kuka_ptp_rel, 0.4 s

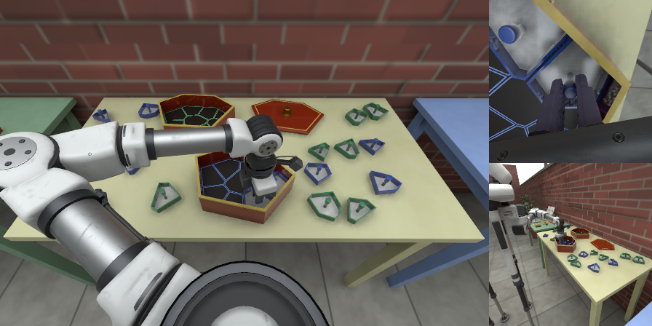R joints -62 101 92 137 84 81 -1, 567 -35 63, 0 0 -100, -96 -29 0, 14. Torso joints 615. Base. Head 0 50. Camera 247 0 582, 65 0 -76, 0 -100 0

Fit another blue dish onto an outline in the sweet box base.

PTP_REL {A1 0.09, A2 -0.18, A3 0.46, A4 0.03, A5 0.45, A6 -0.20, A7 -0.11}
GRIP(27.8)
